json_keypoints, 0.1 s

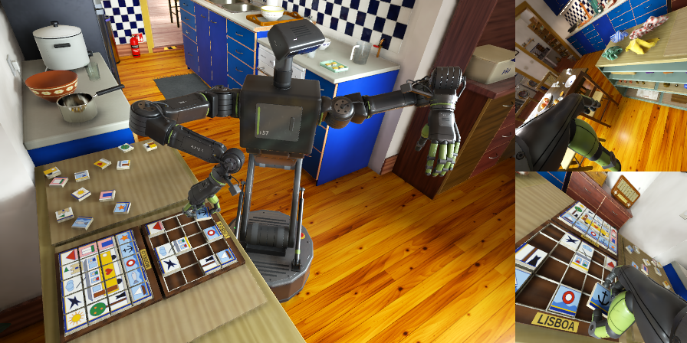R 411 -208 63, -1 -1 -100, 41 -91 0, 27, tips 17 19 107, 17 76 108, 7 45 63, -10 42 56, -22 42 51. L 325 430 311, 0 0 -100, -100 0 0, 96, tips 15 12 123, 21 -106 124, 4 -106 125, -13 -107 122, -28 -104 102. Base. Camera 1089 20 813, -78 -6 -62, -12 99 4
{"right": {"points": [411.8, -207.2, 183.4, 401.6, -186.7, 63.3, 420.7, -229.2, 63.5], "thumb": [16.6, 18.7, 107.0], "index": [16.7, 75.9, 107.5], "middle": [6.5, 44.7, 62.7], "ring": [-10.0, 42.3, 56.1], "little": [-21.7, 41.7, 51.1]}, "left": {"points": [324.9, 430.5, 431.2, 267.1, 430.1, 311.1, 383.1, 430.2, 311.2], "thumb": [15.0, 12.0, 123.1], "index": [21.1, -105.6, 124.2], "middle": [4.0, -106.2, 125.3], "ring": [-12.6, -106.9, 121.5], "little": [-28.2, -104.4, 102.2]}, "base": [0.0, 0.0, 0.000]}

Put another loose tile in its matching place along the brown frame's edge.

{"right": {"points": [411.5, -207.0, 183.8, 404.3, -193.6, 63.8, 417.1, -222.2, 63.9], "thumb": [17.0, 30.6, 103.4], "index": [18.4, 63.8, 103.7], "middle": [6.5, 44.8, 62.8], "ring": [-10.5, 41.9, 56.6], "little": [-21.0, 40.8, 51.8]}, "left": {"points": [324.5, 430.6, 431.3, 266.5, 430.3, 311.3, 382.5, 430.4, 311.3]}, "base": [-20.4, -36.8, 0.096]}
